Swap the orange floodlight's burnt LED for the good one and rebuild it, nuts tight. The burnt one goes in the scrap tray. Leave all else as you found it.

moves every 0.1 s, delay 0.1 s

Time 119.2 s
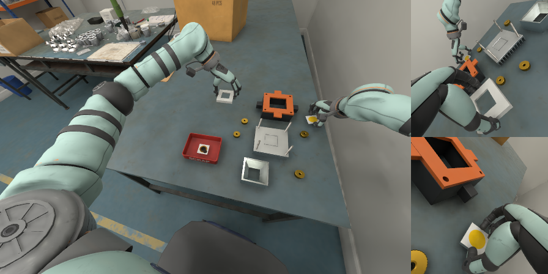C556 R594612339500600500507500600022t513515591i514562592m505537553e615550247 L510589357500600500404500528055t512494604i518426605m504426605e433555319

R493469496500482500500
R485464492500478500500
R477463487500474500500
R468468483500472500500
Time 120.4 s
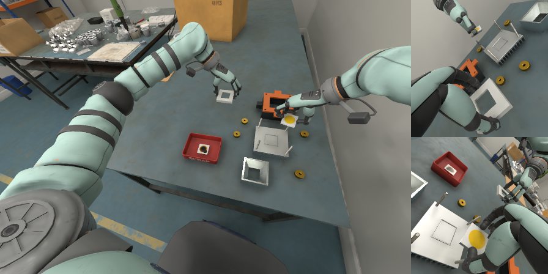C556 R552590318500600501410500543022t513515591i514562592m505537553e614546248 L510589357500600500404500528055t512494604i518426605m504426605e433555319

R484533491499484501500
R493533496499491501500
R498525498500497500500
R499513498
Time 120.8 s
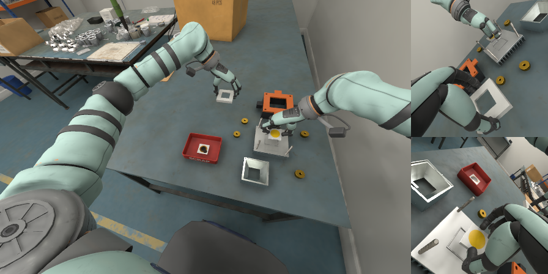C556 R548603316500600500404500528022t513515591i514562592m505537553e611555251 L510589357500600500404500528055t512494604i518426605m504426605e433554319

hold
hold
hold
R500503499
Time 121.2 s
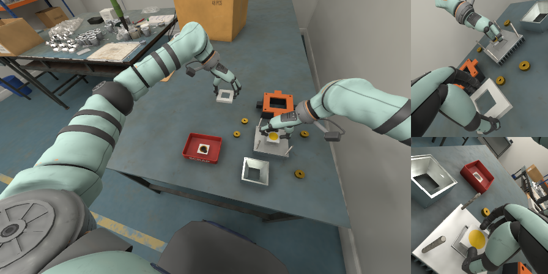C556 R548604316500600500404500529022t513515591i514562592m505537553e611556251 L510589357500600500404500528055t512494604i518426605m504426605e433554319

R499507499
R499508499
R500507499
R500505499
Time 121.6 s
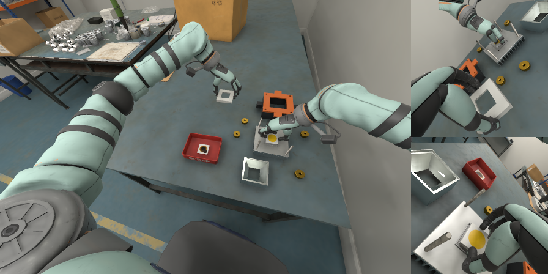C556 R548608316500600500404500529022t513515591i514562592m505537553e611558251 L510589357500600500404500528055t512494604i518426605m504426605e433555319

R500504499
hold
hold
hold
Rt500505499i500495499
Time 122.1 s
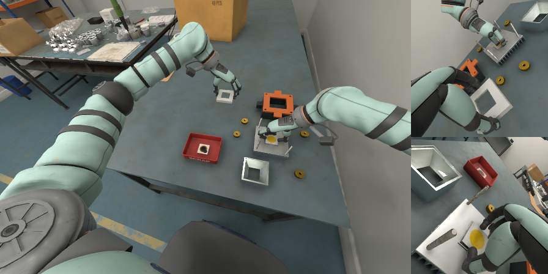C556 R548609316500600500404500529023t513515591i514562592m505537553e610559251 L510589357500600500404500528055t512494604i518426605m504426605e434555319

Rt499500500i500499500
Rt500499500i500501500
Rt500498500i500502500
Rt500497500i500503500 Lm499505500
R500497499t500496500i500504500 L501498498
R500484499t499494500i499507500m500499503 L505498492
R499468499t499498500i499504500m500499506 L512498485
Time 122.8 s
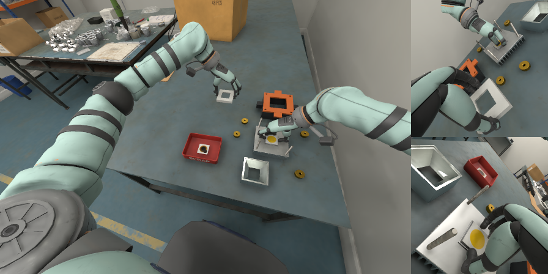C556 R548608316500600500404500529028t513511591i514566592m505537553e611557250 L511589356500600500404500528055t512494604i518426605m503426605e433555319

R498457497t500495504i499507504m500499506 L520497477
R496454493500500501500t500494506i499507507m500500505 L527497469
R487468479501500503500t500495505m500500504e506483494 L533497464
R477486465501500504500t500497503 L536497461
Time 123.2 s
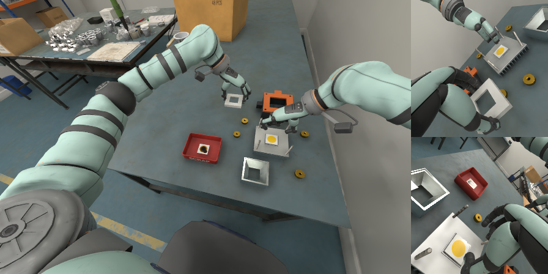C556 R546591314499600501404499529038t513505595i513575597m505536560e613548249 L521588345500600500404500528055t512494604i518426605m503426605e437555319

R473496458501500505500 L537497460
R472501457501499505500t500499501 L536497460
R473508460501499505500 L536498460
R476514465501500505500 L534500462
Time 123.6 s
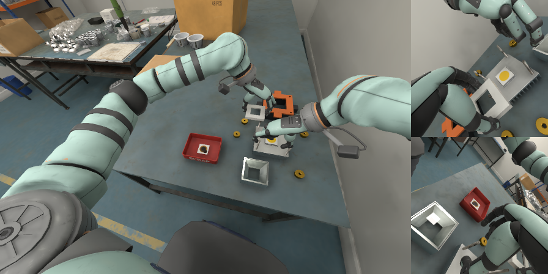C556 R536590298493600503404493528040t513503597i513576598m505536562e616548245 L535588330499600500404499528055t512494604i518426605m503426605e444555320

R484516477 L527513469
R492516489500499502500 L518526479
R496510496 L508529490
R498503499500500501500 L501525497
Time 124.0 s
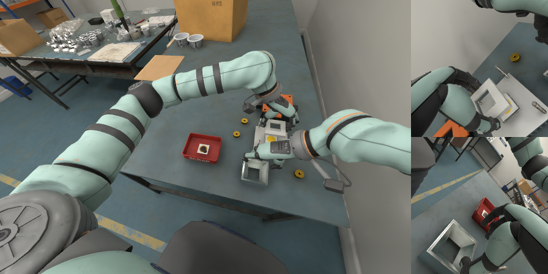C556 R528598288488599504405487528041t513503598i513576598m505536562e617554243 L548596317499600500404499528055t512494604i518426605m503426605e455561319

R499499499 L498514499
hold
hold
hold
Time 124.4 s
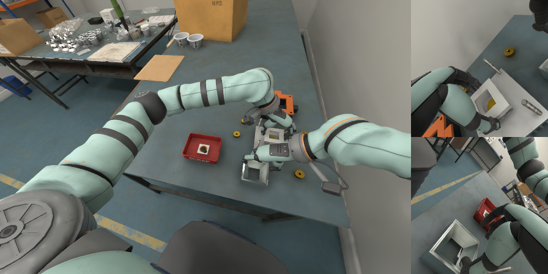C556 R528598288487599504405487528041t513503598i513576598m505536562e618555242 L548602316500600500404500528055t512494604i518426605m503426605e454563318

hold
hold
R499499499
R498499499
hold
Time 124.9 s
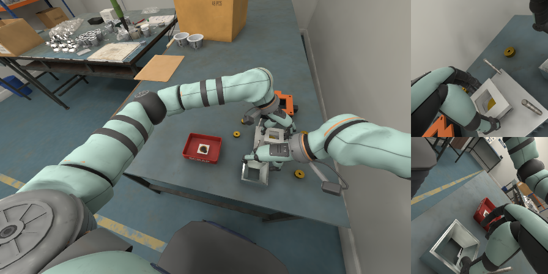C556 R528598288487599504405487528041t513503598i513576598m505536562e617555242 L548602316500600500404500528055t512494604i518426605m503426605e454563318

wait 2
Rt500499500i500502500m500500501
Rt500492503i501510500m499504511
Rt501479502i503523497m498523530
Rt500470494i504529492m498555532
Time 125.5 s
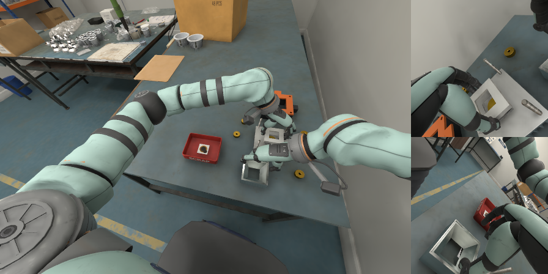C556 R528598288487599504405487528056t513495600i513586599m504540575e617555242 L548602316500600500404500528055t512494604i518426605m503426605e454563318

Rt500474489i504524491m499568518
Rt499484489m500551501
Rt500494493m500529492
Ri501502499m500511495
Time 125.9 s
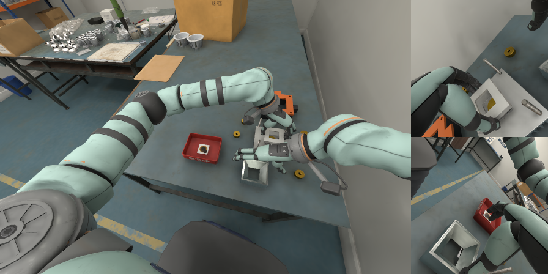C556 R528598288487599504405487528081t513469590i517609590m503605593e617555242 L548602316500600500404500528055t512494604i518426605m503426605e454563318

Lt499487499m501505500
R499503499t500505505i500495505m500494505 L499500499t500484499i500510500m501506500
R500511499t500510509i500489509m500488509 L498503499t500483499m501507500
R500517500t500511509i500487509m500488509 L498505499i500511500
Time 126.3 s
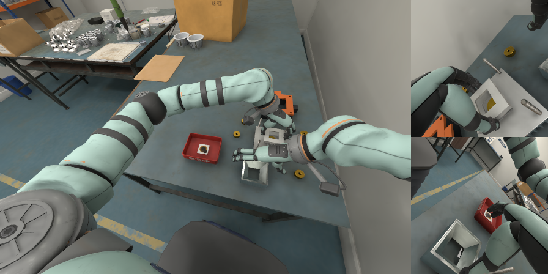C556 R528601288487599504405487528081t513473593i518606594m503605596e617557242 L548603316500600500404500528055t512494604i518426606m504426605e454564318

R500519500500499500500t500509506i500486509m500488508 L498506499
R500517499i500493504m500495503 L499506499
R500513499t500504502i500495503m500495503 L499505499
R499507499t500505502i500493504m500492503 L499503499
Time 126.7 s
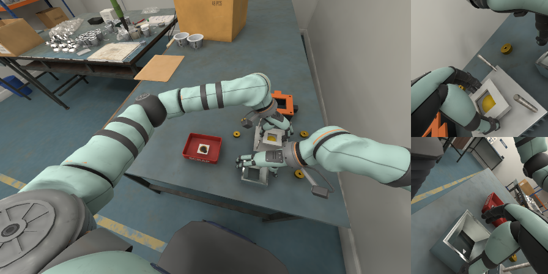C556 R529609288487599503405487527081t513482599i517594601m503595602e617562241 L548606316500600500404500528055t511494604i518427606m504426606e454566317

Rt500506503i500489504m500488503 L499502499
Rt500507504i500488503m500488502 L499502499
Rt500508503i500491501m500489500 Lt502482498
Rt500510502i500499500m500495500
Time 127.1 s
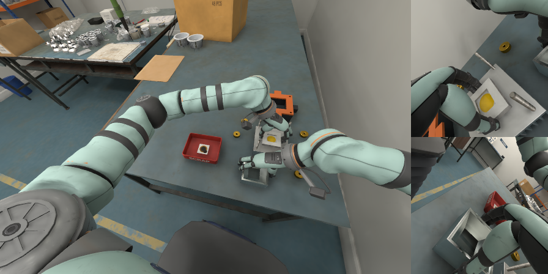C556 R529610288487599504405487527080t513489603i517582605m503581605e617562242 L548607316500600500404500528055t512494604i518427606m504426606e454566317

R500499499t500505501m500499500 L500499499
Rt500508503i500493501m500497500
Rt500513504i500486501m500492500 Lt501491500i499505500m500503500
Rt500518504i500482501m500489500 Lt499500500i500501500m500500501
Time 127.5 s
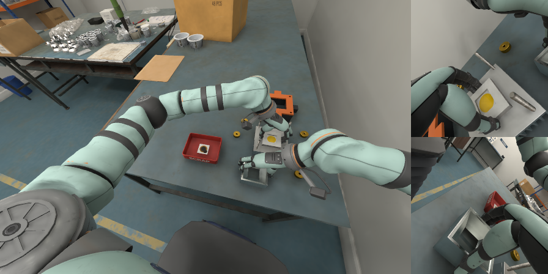C556 R529610288487599503405487527078t513491604i518582605m503582605e617562241 L548607316500600500404500528055t512494604i518426606m504426606e454566317

Ri500486501 Lt500501500i500499500m500499500
Lt500501500i500498500m500498500
R499495499 Lt500501500i500497500m500497500
R499488499 Lt500502500i500497500m500496500
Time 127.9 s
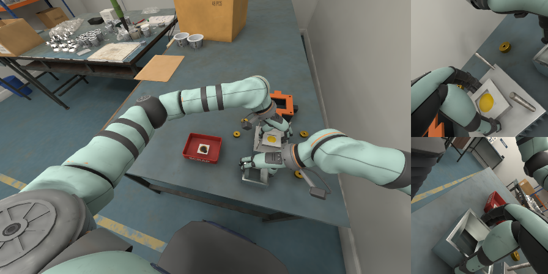C556 R529609288487599504405487527073t513494604i518579605m503580605e617562241 L548607316500600500404500528059t512497604i518424606m504425606e454566317

R500477500 L499490499t500508500i500493500m500491500
R501467502 L499475499t500507500i500495500m500490500
R504460506 L497462502t501492500i500506500m500507500
R508456512 L492457506i500511500
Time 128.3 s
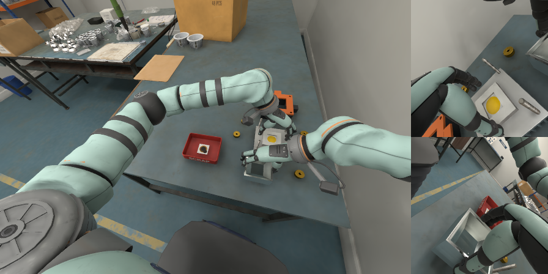C556 R530596289487599504405487527073t513494604i518579605m503580605e618554242 L547598317500600500404500528070t512502605i518420606m504418606e453561318

R513460521 L483465515t500489500
R520471531 L472482529t500496500i500509500m500509500
R524484537 L465494537t500496500i500504500m500505500
R526494540 L464498539t500496500i500504500m500506500
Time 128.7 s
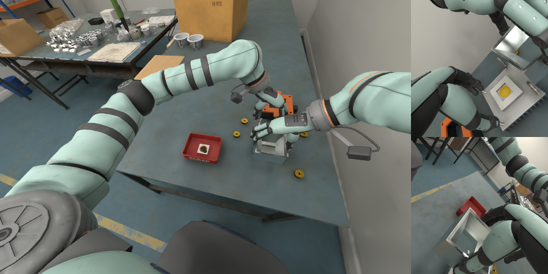C556 R538583303487599503405487527073t513494604i518579605m503580605e617548244 L537589328500600500404500528047t513491605i518432606m504431606e445556320

R525506536t499513503 L464498539m500501499
R520518529e492512510 L463497537t500491499i500505499m500503499
R513524519 L464497536t500500499i500501500
R505525507 L465497536t500501500m500501500
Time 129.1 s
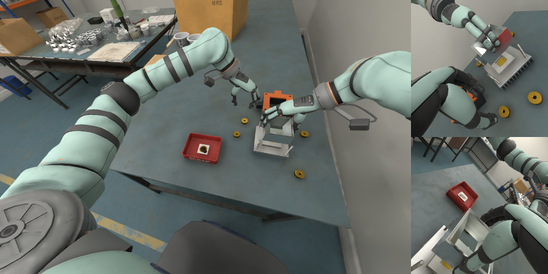C556 R547588315487599503405486527076t513491604i518579605m503580605e614551247 L522588343500600500404500528038t513485604i518435605m504434605e437555319

R501518500 L470497531t500503500
R499507498 L478498522
L487498512
L495498504
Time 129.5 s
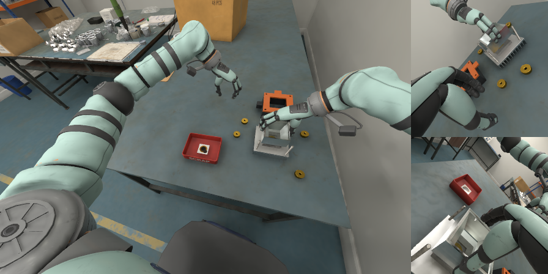C556 R548595316487599503405487527076t513491604i518579605m503580605e613555248 L510588356500600500404500528040t513487604i518434606m504435605e433555319

hold
hold
hold
R500498499
hold
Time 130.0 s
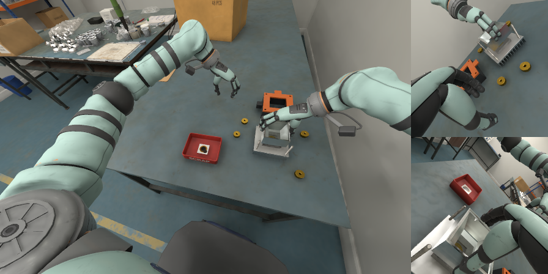C556 R548595316487599503405487527076t513491604i518579605m503580605e613555248 L510588357500600500404500528040t513487604i518434606m504434605e434554319

R501498499 L501498497
hold
hold
hold
R499502499500501500500 L499499499
